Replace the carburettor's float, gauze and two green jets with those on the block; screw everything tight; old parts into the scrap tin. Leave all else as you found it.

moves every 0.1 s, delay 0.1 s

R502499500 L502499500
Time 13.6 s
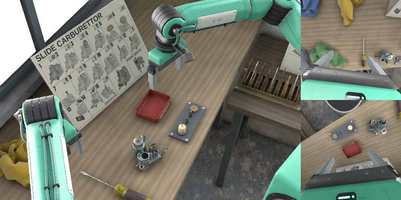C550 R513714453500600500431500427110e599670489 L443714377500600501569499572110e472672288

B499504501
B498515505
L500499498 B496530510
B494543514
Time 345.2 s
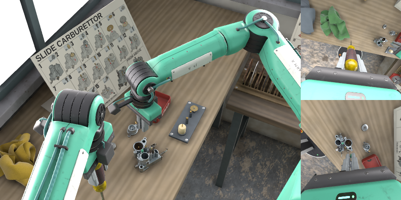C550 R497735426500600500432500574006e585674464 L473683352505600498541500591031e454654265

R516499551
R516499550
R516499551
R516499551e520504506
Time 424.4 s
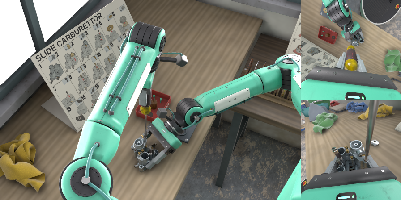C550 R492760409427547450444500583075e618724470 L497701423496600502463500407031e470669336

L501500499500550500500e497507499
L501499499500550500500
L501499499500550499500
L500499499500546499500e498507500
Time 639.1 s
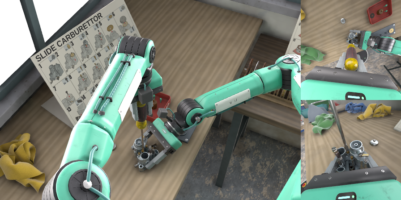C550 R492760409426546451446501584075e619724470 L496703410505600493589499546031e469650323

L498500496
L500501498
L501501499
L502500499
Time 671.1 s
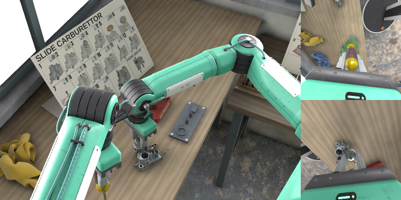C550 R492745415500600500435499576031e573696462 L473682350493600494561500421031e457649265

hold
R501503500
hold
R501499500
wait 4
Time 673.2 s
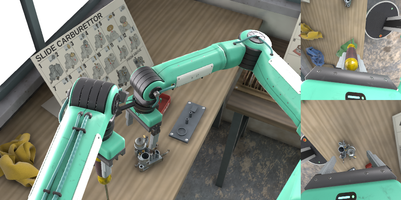C550 R494735415485598490437498577100e583696466 L474683357495600492581500441031e458646272

R506492499489503514500 L503501516501481500500e505492516
R507492499489503514500 L503500515501481501500e505493516
R507492499490502514500 L504500515500481501500e504494517
R507492499490502514500 L504500516500482500500e504495517
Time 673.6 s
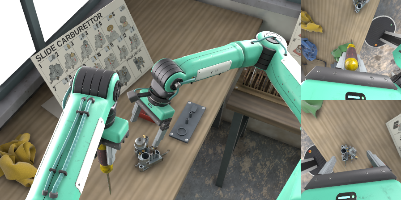C550 R496732415464590476440497580100e597701471 L475684365497600491594500466031e460642279

R507493499489502514500 L503501516501482500500e505495517
R507494499489502514500 L503501516501481500500
R506495499490502515500 L503500516500481500500
R506497499490502515500 L503500516500481500500
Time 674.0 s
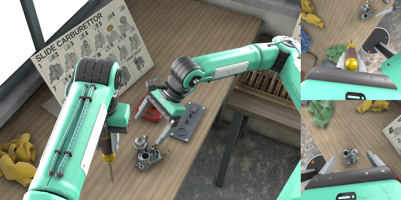C550 R499730415445576465444497583100e612709473 L476684372500600491600500494031e462640286

R506501499490502514500 L504501515501482500500
R505506499490502514500 L503501515501482501500e506495515
R503518499490502513500 L503501516500481501500e508494517
R502527499492502511500 L503500516500481500500e507495517
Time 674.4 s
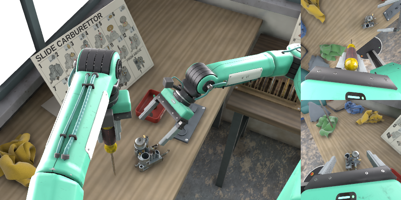C550 R501734415430557457447499585100e625717472 L477685379502600491597500523031e465638292

R501528499494501508500 L503500516501481500500e506497516
R500523498496501506500 L502501515501481500500e506497515
R500513498 L503501514500482500500
L503500515500482500500
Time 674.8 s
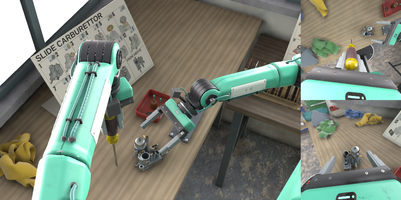C550 R501743415424547455448500586100e631723470 L479686387504600492587500549031e468636298

R500499499500500500500 L503501516501481501500
L503501516501481501500
L503500515501481500500e508498515
L503500515501481500500e509498516
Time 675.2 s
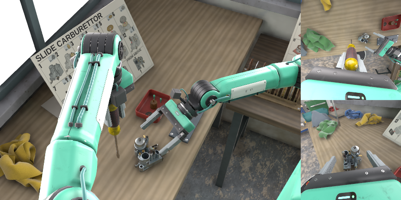C550 R501743415424547455448500586100e631723470 L480686394506600494570500572031e471635305

L502500515501481500500e509498516
L502500515500482500500
L503500515500483500500
L502501514501483501500
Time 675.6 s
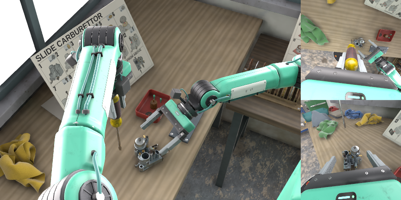C550 R501743415424547455448500586100e631723470 L481687402508600496547500588031e475634311

L502500511501486501500
L502499507500490500500
L501499503500495500500
hold
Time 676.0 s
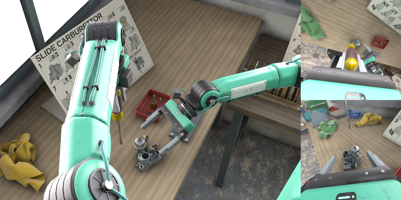C550 R501743415424547455448500586100e631723470 L481687406508600497533500594031e477634314

hold
hold
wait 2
R500500498
hold
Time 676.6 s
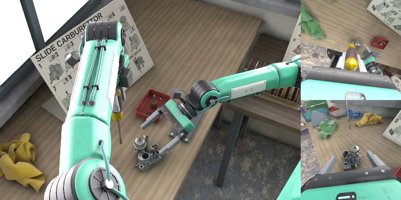C550 R501743415424547455448500586100e631724470 L481687406508600497533500594031e477634314

R500499498
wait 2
R494511494500501500500
R488523490
R487526489500502500500
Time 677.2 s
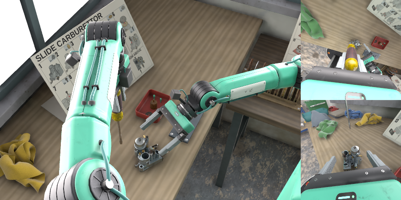C550 R499747413424547455449500586100e627727469 L481687406508600497533500594031e477634314

R489522491
R491519493
R492514494500501500500e490507498
R493511495
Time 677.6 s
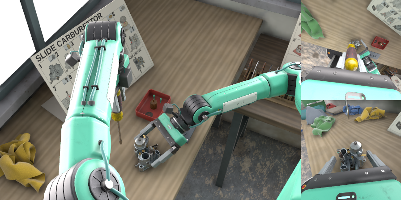C550 R494757410423547456450500587100e623731468 L481687406508600497533500594031e477634314

R495508496
R497505496
R499500498
hold
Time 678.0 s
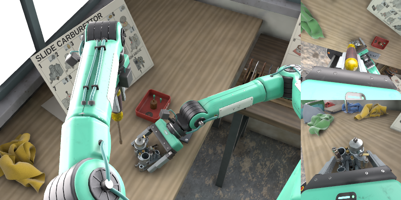C550 R492760409423547457451500587100e621733467 L481687406508600497533500594031e477634314

hold
R501499499500500501460
R501499499500500500460
R500499498500500500460
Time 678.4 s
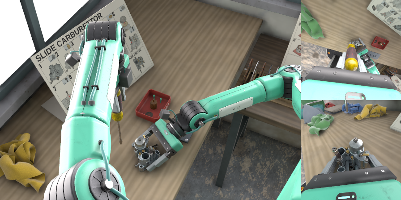C550 R492760409423547457451500587075e622733467 L481687406508600497533500594031e477634314

R500499498500500500490
R500499499501500500490
R500499499501500500490
hold
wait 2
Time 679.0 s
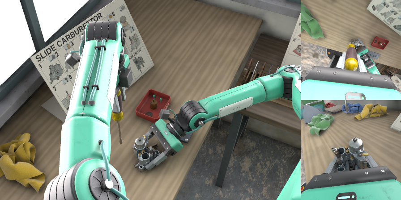C550 R492760409423547456451501587075e621733467 L481687406508600497533500594031e477634314

hold
hold
R500500499
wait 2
L500496498
L501494499
L507495503500506500500
L512497507500512500500e506502513
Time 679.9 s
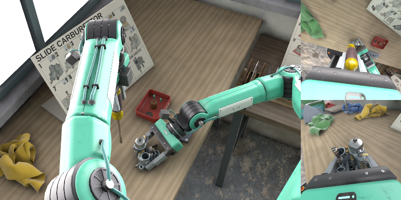C550 R492760409423547456451500587075e621733467 L482686407508600497536500593031e477634315

L515499509500514500500e507503515
L515499509500515500500e505505515
L515499509500515500500e505505515
L515499509500515499500e506505515
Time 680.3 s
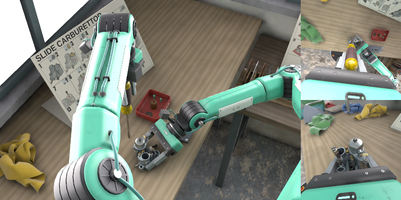C550 R492760409423547456451501587075e621733467 L489686411507600495556501583031e480635321

L515499508500515499500
L514501507500515500500
L508508504501514500500
L503516500500514500500
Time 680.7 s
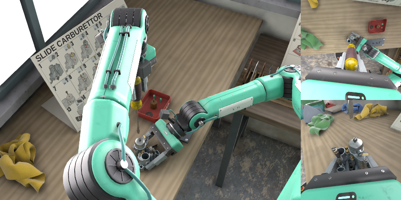C550 R492760409423547456451501587075e621733467 L494688415506600494573500568031e482637325

L499516498500515500500
L499510498500514500500
L500504499500508500500e500503503
hold
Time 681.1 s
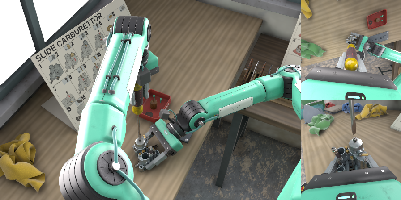C550 R492760409423547456451501587075e621733467 L494693415505600492584500554031e480640326

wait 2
L500499498
hold
L500499498501495500500
L500499498501485500500
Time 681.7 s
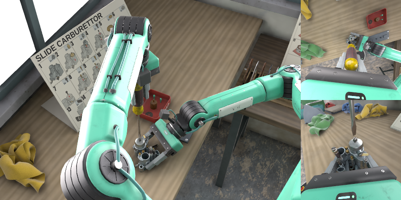C550 R492760409423547456451501587075e621733467 L494693415505600492584500555031e480640326

L500499498501478500500
L501500499500476500500e503496499
L501500499500476500500
L500500499501475500500
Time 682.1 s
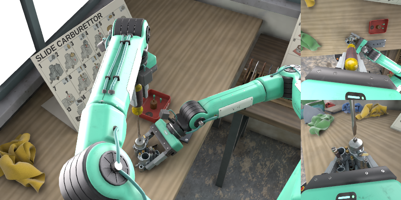C550 R492760409423547456451501587075e621733467 L494693415507600495562500578031e481638325

L500500499501481500500e503496498
L500501499500491500500
L501501499
L500501498
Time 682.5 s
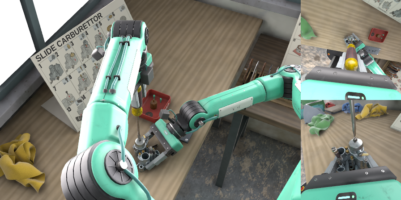C550 R492760409423547456451501587075e621733467 L494694415508600497543500590031e482636324

hold
L500500498
L500500498
L500500497
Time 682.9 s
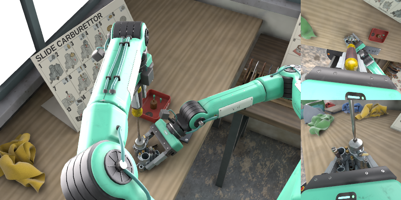C550 R492760409423547456451501587075e621733467 L494695415508600497543500590031e481636324

L500500496
L500500495
L500501496
L500502499
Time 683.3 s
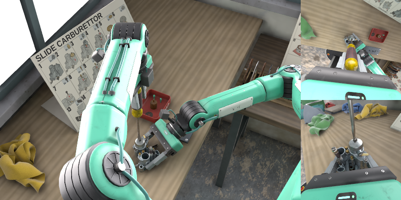C550 R492760409423547456451501587075e621733467 L494695414508600497543499590031e481636322

L501502500
L501502500
hold
hold
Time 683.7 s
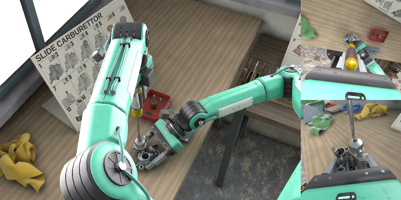C550 R492760409423547456451501587075e621733467 L494695414507600496543500590031e481636323

L499500498
L499498498500500499500
hold
L501498499
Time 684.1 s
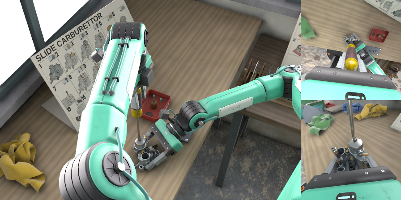C550 R492760409423547456451501587075e621733467 L494695414508600496543500590031e481637323

L501500500
hold
L500500500
L500500500
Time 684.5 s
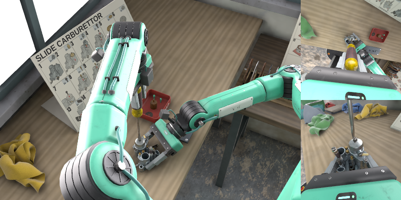C550 R492760409423547456451501587075e621733467 L494695415508600496543500590031e481637324

L501500501
L501501502
L500501500
L500502498
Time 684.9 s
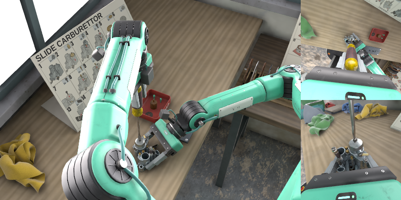C550 R492760409423547456451501587075e621733467 L494695415508600495543501590031e481637325

L500502497
hold
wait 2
L500500498
L500498498
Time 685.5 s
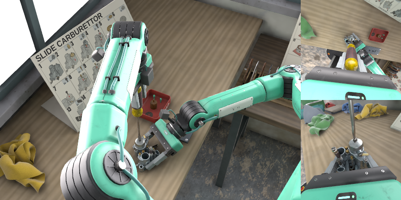C550 R492760409423547456451501587075e621733467 L494695415508600496543500590031e481637324

L500497498
L500495498
L500495499
L500496499
hold
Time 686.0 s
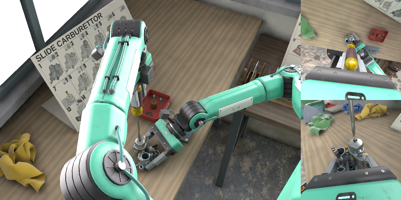C550 R492760409423547456451501587075e621733467 L494693415508600496543500590031e481637324

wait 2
L500500498
L500502498
L500502499
L501501500
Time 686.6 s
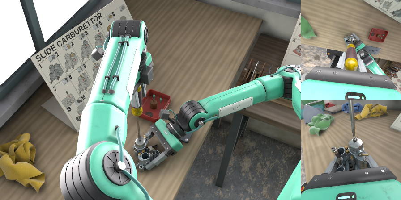C550 R492760409423547456451501587075e621733467 L494694415508600496543500590031e481637324

L501501500
L500501499
L500500497
L500500496
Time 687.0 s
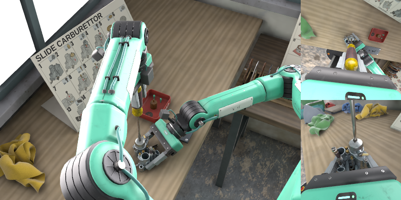C550 R492760409423547456451501587075e621733467 L494695415508600496543500590031e481637324

L500500495e501499499
L500500495e501499500
L500500497e501501502
L500501499
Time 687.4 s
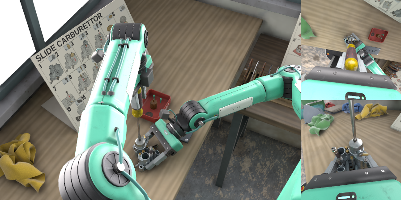C550 R492760409423547456451500587075e621733467 L494695414508600498543498590031e480636323

hold
hold
L500500498
hold
L500500498499503500500
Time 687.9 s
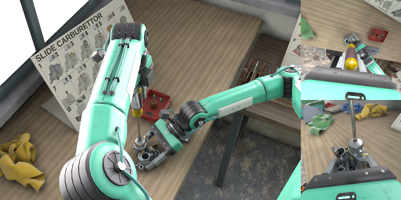C550 R492760409423547456451501587075e621733467 L494695415508600497543499590031e481637323

L500500498499522500500
L500500498499542500500e495514510
L499500498499551500500
L499500498500553500500e494514509
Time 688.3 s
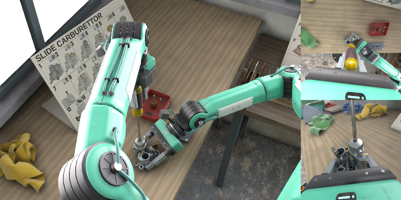C550 R492760409423547456451501587075e621733467 L494695415506600494576500565031e479641326

L499500498500554499500
L500500498500554499500e495512507
L500500499499553499500
L500500499499553499500e495511504
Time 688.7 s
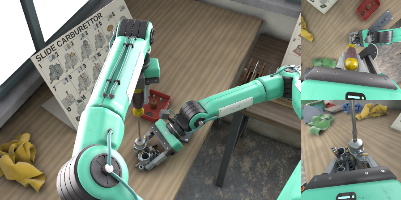C550 R492760409423547456451501587075e621733467 L493695414499600491599500490031e477645328

L500500499499553499500
L500500498500553499500e493510501
L500500499499553499500
L500500499499553499500e491512500
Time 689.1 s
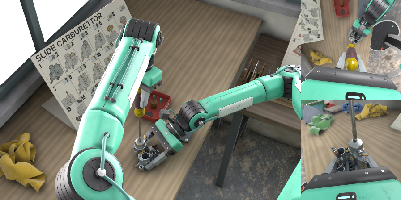C550 R492760409423547456451501587075e621733467 L493695415492600495562501422031e474649328

L500500499499553499500
L500500499499553499500e491512498
L501500499499554499500
L501500499498553499500e491515499
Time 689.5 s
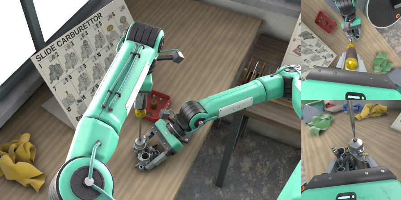C550 R492760409423547456451501587075e621733467 L493695415490599502487501401031e469654326

L501500499498553499500e492513499
L501500499498553499500
L502500498498553499500e493515501
L502500498499549499500
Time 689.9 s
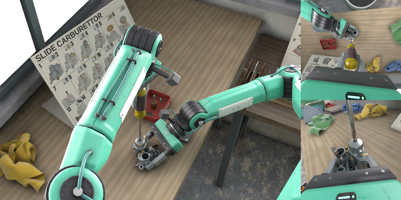C550 R492760409423547456451501587075e621733467 L493695416494599508420500440031e466659325

L501497498499528500500
L500494498499501500500
L500494498499475500500e506490502
L500496498500457500500e508486502
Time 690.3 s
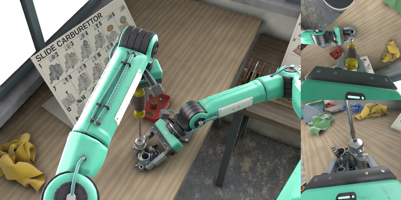C550 R492760409423547456451501587075e621733467 L493694416496600509407500463031e466659325

L499498498500449500500e509487503
L499498498500447501500
L499499497500447501500e510489505
L500499497501448500500
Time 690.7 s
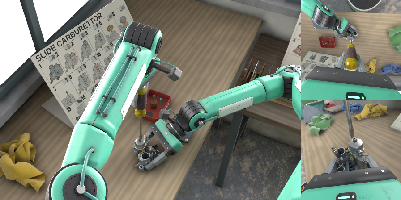C550 R492760409423547456451501587075e621733467 L493694416491600503458499409031e470654326

L500499497501448500500e509490504
L501498497500447500500
L501498497500448500500e510491505
L501499498500448500500
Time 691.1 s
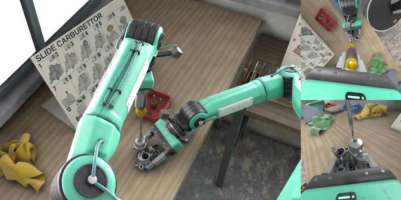C550 R492760409423547456451501587075e621733467 L493694415491600496536500407031e474649327

L501500498500448500500e508493504
L501500498501447500500
L501500498501447500500e506493501
L501500498500448500500
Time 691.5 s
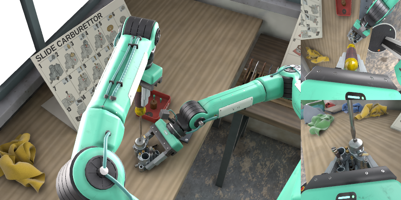C550 R492760409423547456451501587075e621733467 L494694415497600492591500459031e477646328

L501499499500448500500e506492500
L502500499500451500500
L501500498500469500500
L500501498
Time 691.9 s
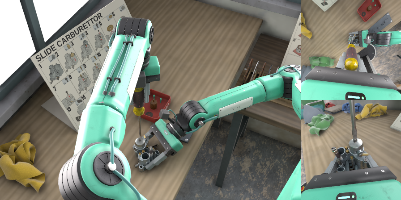C550 R492760409423547456451501587075e621733467 L494695415503600491595499530031e478643327

L499500498
L499500497
L498500496
L498500496500500501500
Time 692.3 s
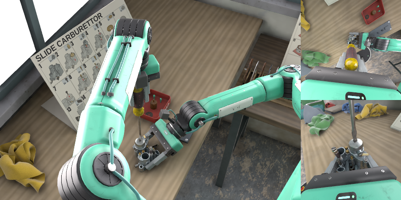C550 R492760409423547456451501587075e621733467 L494695414504600492594499533031e477643326

L499501498
L501501500
hold
hold
